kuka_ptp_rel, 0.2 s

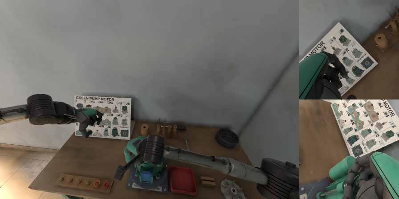R joints 52 23 -80 118 29 -73 45, 335 98 211, 0 -1 -100, 71 71 -1, 0, tips 18 36 106, 21 56 108, 7 45 76, -10 41 69, -21 39 62. L joints 17 99 -24 137 63 -49 48, 388 281 317, 1 -1 -100, -99 15 -1, 21, tips 17 -22 106, 17 -72 107, 7 -43 74, -10 -40 66, -21 -39 60. Torso joints 376. Base. Camera 97 10 692, 82 9 -57, 11 -99 0

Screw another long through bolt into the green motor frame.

R: PTP_REL {A1 0.01, A2 -0.06, A3 -0.02, A4 -0.01, A5 -0.03, A6 -0.05, A7 0.03}
R: GRIP(0.2)
R: SET_thumb({thumb_x -0.4, thumb_y -6.2, thumb_z 2.2})
R: SET_index({index_x -0.8, index_y 5.9, index_z 2.0})
L: PTP_REL {A1 0.04, A2 0.19, A3 -0.11, A4 0.02, A5 0.05, A6 0.20, A7 0.04}
L: GRIP(21.3)
